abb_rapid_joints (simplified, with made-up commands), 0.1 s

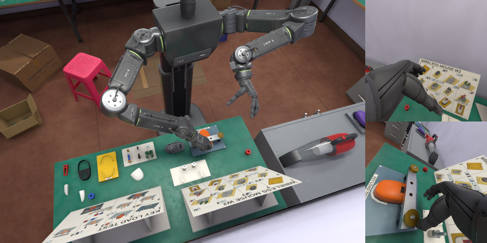R joints 83 45 -113 108 59 -30 24, 479 -92 79, 0 0 -100, 58 81 0, 56, tips 7 5 104, 20 73 106, 6 73 106, -8 34 56, -18 33 50. L joints 115 40 -105 133 43 -73 154, 503 36 370, 42 -62 -66, -85 -53 -4, 81, tips 13 10 103, 18 -89 104, 3 -89 105, -11 -90 102, -24 -88 86. Torso joints 786. Base. Camera 823 -335 1028, -46 19 -87, 37 93 0
T_ROB_R: MoveAbsJ [83.0,45.2,-113.2,108.4,59.2,-29.7,24.4], v10, fine, tool0;
T_ROB_R: g_MoveTo 56.2;
T_ROB_R: Set_thumb [7.4,4.6,104.1];
T_ROB_R: Set_index [20.3,73.3,105.8];
T_ROB_R: Set_middle [5.5,73.5,105.6];
T_ROB_R: Set_ring [-8.0,34.2,55.5];
T_ROB_R: Set_little [-17.9,33.0,50.1];
T_ROB_L: MoveAbsJ [115.0,40.2,-105.3,132.9,42.9,-73.0,153.7], v10, fine, tool0;
T_ROB_L: g_MoveTo 80.6;
T_ROB_L: Set_thumb [12.6,10.3,103.3];
T_ROB_L: Set_index [17.7,-89.0,104.3];
T_ROB_L: Set_middle [3.3,-89.5,105.3];
T_ROB_L: Set_ring [-10.5,-90.1,102.1];
T_ROB_L: Set_little [-23.6,-87.9,85.7];
Set_torso [786.2];
Set_base [0.0,0.0,0.0];

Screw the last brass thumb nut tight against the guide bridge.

T_ROB_R: MoveAbsJ [82.4,46.6,-113.0,110.2,57.5,-30.3,25.8], v80, fine, tool0;
T_ROB_R: g_MoveTo 65.1;
T_ROB_R: Set_thumb [16.6,-4.6,103.5];
T_ROB_R: Set_index [20.3,73.5,105.8];
T_ROB_R: Set_middle [5.0,73.2,105.1];
T_ROB_R: Set_ring [-8.0,34.2,55.6];
T_ROB_R: Set_little [-17.4,32.9,49.6];
T_ROB_L: MoveAbsJ [115.0,40.3,-105.3,132.9,42.9,-73.0,153.7], v10, fine, tool0;
Set_base [-0.1,0.1,0.0];
